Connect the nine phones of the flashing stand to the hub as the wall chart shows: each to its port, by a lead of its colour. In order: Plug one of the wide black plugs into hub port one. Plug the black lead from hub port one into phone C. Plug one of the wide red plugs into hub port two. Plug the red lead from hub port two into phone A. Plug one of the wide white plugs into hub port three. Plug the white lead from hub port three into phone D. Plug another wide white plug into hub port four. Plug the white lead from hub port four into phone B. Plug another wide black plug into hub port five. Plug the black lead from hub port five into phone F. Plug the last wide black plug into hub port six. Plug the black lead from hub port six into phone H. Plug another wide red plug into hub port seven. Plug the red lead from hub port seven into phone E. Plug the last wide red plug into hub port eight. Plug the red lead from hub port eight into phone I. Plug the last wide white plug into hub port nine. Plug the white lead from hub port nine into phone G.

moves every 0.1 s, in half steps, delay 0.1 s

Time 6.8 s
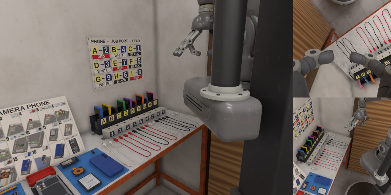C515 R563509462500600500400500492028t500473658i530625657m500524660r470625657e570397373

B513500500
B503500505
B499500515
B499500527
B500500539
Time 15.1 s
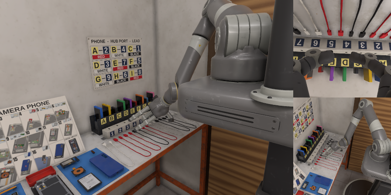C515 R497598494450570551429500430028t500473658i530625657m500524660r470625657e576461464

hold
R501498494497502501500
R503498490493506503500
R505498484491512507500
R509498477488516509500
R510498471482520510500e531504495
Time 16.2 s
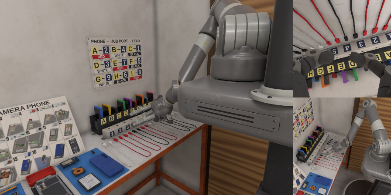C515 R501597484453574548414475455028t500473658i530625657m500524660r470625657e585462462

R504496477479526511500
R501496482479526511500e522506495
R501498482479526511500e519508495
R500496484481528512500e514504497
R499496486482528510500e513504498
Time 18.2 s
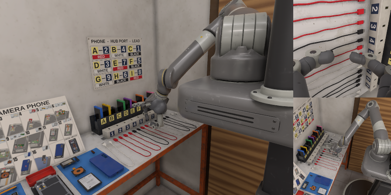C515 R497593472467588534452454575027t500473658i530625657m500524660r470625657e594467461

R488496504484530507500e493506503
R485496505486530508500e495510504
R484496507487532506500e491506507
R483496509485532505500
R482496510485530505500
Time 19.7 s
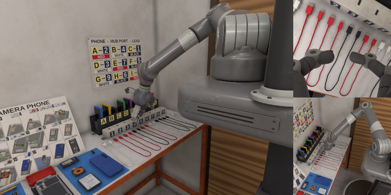C515 R483590482479595522543489589027t500473658i530625657m500524660r470625657e580470466

R472496532489532503500
R474496528492528502500e475508506
R478498522493524503500
R488498512496514502500
hold
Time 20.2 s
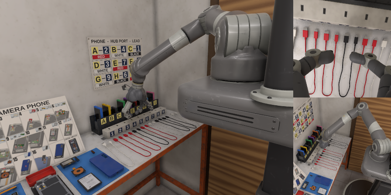C515 R476589489482597518567499574027t500473658i530625657m500524660r470625657e572471468

hold
hold
R495500504498504499500
R493500508498508499500
hold
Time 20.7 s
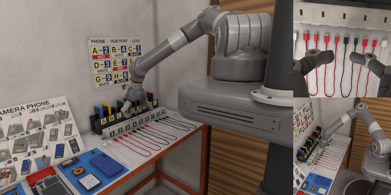C515 R475589490482597518570500572027t500473658i530625657m500524660r470625657e571471468

hold
hold
R507502492
R514506485500498500500
R522514476503496499500
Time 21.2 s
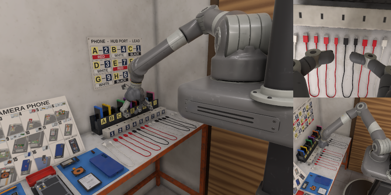C515 R475589490483597518571499570027t500473658i530625657m500524660r470625657e571471468

R528520473504496498500
R529528475507494497500e516508500
R523536486507492497500
R510540506507492497500
R497538524507494497500
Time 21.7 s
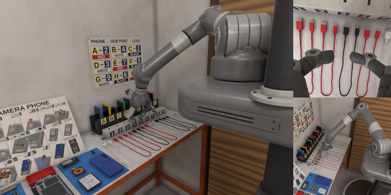C515 R482596484484596521567495574027t500473658i530625657m500524660r470625657e574472468

R488538532507496497500
R484538530504496498500e480538509
R488536523
R492530514503500499500
R497520505
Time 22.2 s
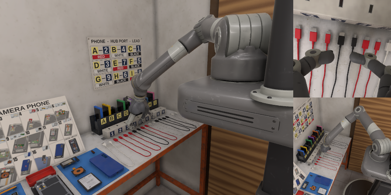C515 R479607492485596524564490577027t500473658i530625657m500524660r470625657e569481470

R500512500
R501506498
hold
hold
R500500500
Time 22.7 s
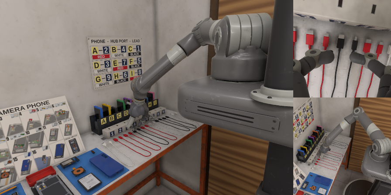C515 R479610492485596525564489576027t500473658i530625657m500524660r470625657e567483470

R500502500
R500506500
R498510499
R498516499
R500522500500498500500e503524502
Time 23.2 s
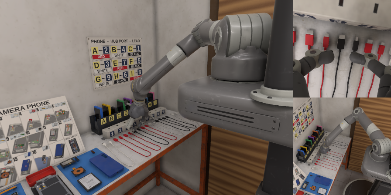C515 R479612492485596525564489576027t500473658i530625657m500524660r470625657e567484471

R502522501
R502520501
R498514499
R498508499
R500506500
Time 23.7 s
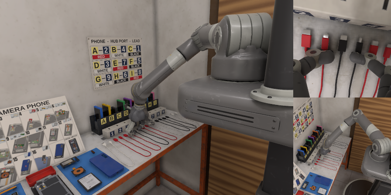C515 R479617492485596525563490577027t500474658i530625657m500524660r470625657e566489471

hold
R502504501
hold
Rt500502501m500496500
Rt500503501m500495500
Rm500495500
Rt500504500m500495500
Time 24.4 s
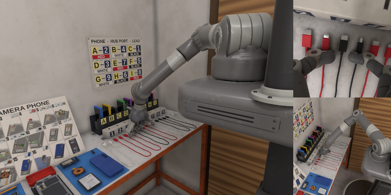C515 R478617492485596525563490577022t500475658i530625657m500521660r470625657e566489471

Rm500495500
Rt500504500m500495500
Rt500504500m500495500
Rt500504500m500495500
Rt500504500m500495500
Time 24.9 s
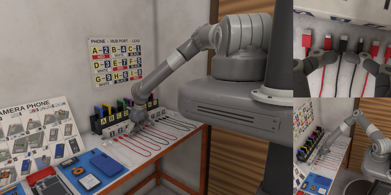C515 R478617492485596525563490577010t500480658i530625657m500514660r470625657e566489471

Rt500504500m500495500
Rt500502499i500499501m500494497r500499501
Rt500508496i500494505m500485491r500494505
Rt500514492i500493506m500477484r500493506
Rt500515492i500492506m500476484r500492506
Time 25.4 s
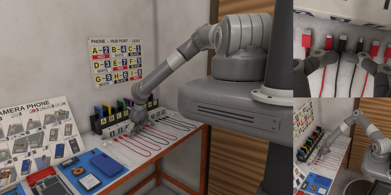C515 R478617492485596525563490577008t500481658i530622659m500512661r470622659e566489471

Ri500492506r500492506
Ri500492506r500492506
Ri500492505m500475483r500492505
Rt500515491i500492505r500492505
Ri500492505r500492505
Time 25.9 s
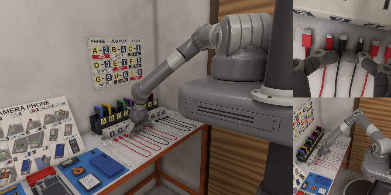C515 R479617492485596525563490577000t500484657i530610668m500506658r470611667e566489471

Rt500512494i500492505m500483490r500492505
Ri500499501r500499501
Ri500513492r500512491
Ri500513492
Ri500513491r500512491
